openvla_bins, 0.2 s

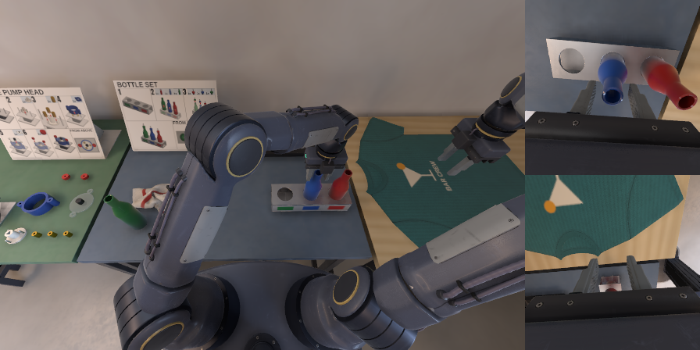R 527 -31 582, 0 57 82, 0 82 -57, 42. L 180 5 672, 0 57 82, 100 -1 1, 48. Base. Head 0 55. Camera 733, 0 -57 -82

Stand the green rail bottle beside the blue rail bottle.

128 128 128 128 128 128 96 128 118 114 128 128 128 111 128 128 128 128 128
